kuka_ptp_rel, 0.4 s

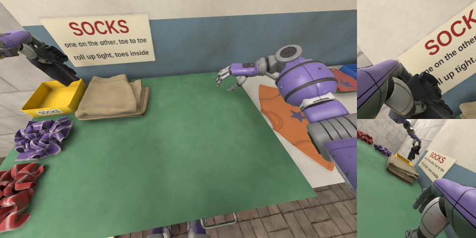R joints 80 38 -32 60 104 -80 -74, 602 -211 912, 9 36 -93, 23 90 37, 41, tips 15 19 124, 21 75 125, 4 75 125, -13 76 122. L joints 129 78 -106 81 70 -22 26, 634 514 1031, 46 5 -89, -88 -11 -46, 14, tips 18 -32 125, 20 -62 126, 4 -61 125, -13 -56 122. Torso joints 407. Base. Head 0 55. Camera 167 0 1277, 57 0 -82, 0 -100 0

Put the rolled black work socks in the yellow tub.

L: PTP_REL {A1 -4.74, A2 -4.19, A3 1.10, A4 -13.19, A5 22.34, A6 6.19, A7 -22.63}
L: GRIP(0.3)
